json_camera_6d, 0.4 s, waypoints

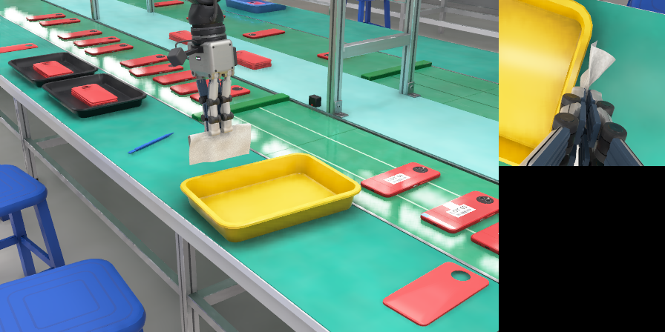R -60 -81 1222, 9 95 30, -55 -20 81, 2. Camera 1303, -1 -91 -41
{"arm": {"position": [-0.060, -0.081, 1.222], "rotation": [-0.828, 0.236, -0.509, -0.554, -0.202, 0.808], "gripper": 0.002}}

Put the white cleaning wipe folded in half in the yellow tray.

{"arm": {"position": [-0.014, 0.009, 1.183], "rotation": [-0.814, 0.390, -0.430, -0.516, -0.149, 0.843], "gripper": 0.000}}
